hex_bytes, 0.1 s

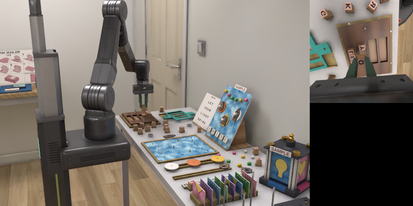R -69 565 1874, 0 100 0, -96 0 -27, 19. Base. Camera 653, 0 28 96, 100 1 0

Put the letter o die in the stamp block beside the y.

80580D8257F87F67D9FFE800800800
